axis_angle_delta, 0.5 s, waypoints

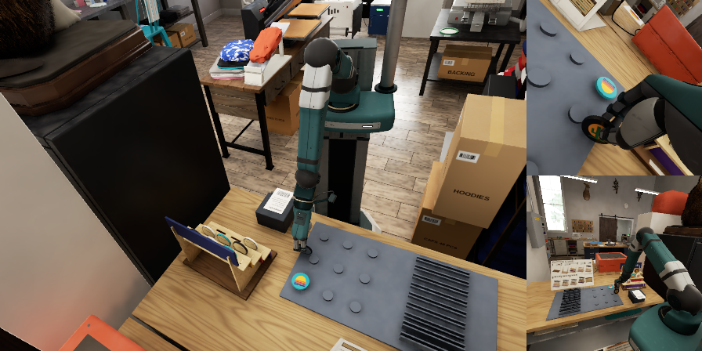R 600 -82 943, 2 0 -100, 98 -18 2, 7, tips 15 35 125, 24 58 126, 6 58 126. Base. Camera 1194 41 1845, -69 -26 -68, -23 96 -13

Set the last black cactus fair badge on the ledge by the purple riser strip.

position: 0.0 0.0 0.0; rotation: -0.78 0.20 -0.59 0.1; gripper: 0.0; thumb: 0.1 1.2 -0.3; index: -0.1 -0.8 -0.2; middle: 0.0 -0.6 -0.2
base: 0.0 0.0 0.0
